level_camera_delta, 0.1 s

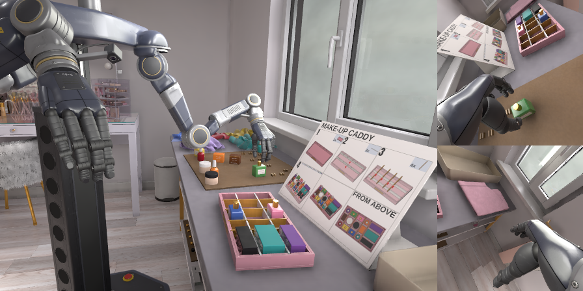R -196 130 412, 0 100 0, 68 0 -73, 96, tips 15 -12 123, 21 106 124, 4 106 125, -13 107 122, -28 104 102. L 176 312 1100, 0 100 0, -42 0 91, 54, tips 15 -12 124, 24 -81 125, 6 -81 126, -10 -40 66, -22 -39 59. Base. Camera 1143, 1 24 97, 100 -2 0

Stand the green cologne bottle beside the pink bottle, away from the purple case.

R500500500 L501513500501498500491t500496500i500504500m500505500r500500500l500500499 B500500500
